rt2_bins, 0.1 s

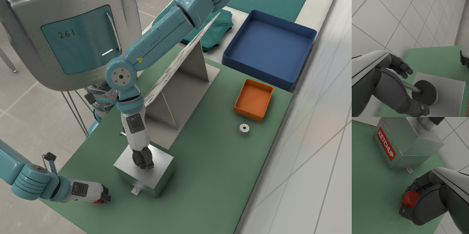R 497 -166 22, -1 0 -100, 51 86 0, 13, tips 16 32 123, 24 61 125, 6 58 124. L 494 0 188, -1 0 -100, -100 10 1, 72, tips 15 -4 125, 21 -90 126, 4 -90 125. Base. Camera 798 -51 840, -46 24 -85, 48 88 -1

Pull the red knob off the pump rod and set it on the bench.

0 128 128 127 128 128 128 255 126 115 134 130 136 132 128 133 131 128 128 128 128 128 128 65 128 128 128 128 128 128 128 128 128 128 128 128
